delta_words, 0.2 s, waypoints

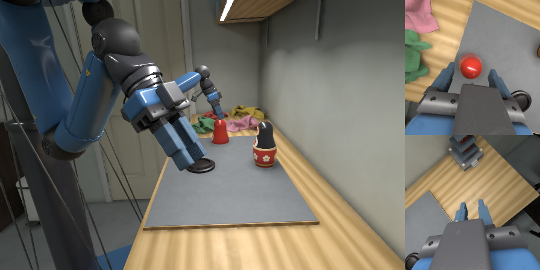R -29 154 352, 50 81 -30, -52 0 -85, 28. L 69 292 1178, 34 94 5, 16 0 -99, 80. Base. Camera 449, -2 32 95, 100 6 0

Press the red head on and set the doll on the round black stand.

R right 0 L down 20 B500500500
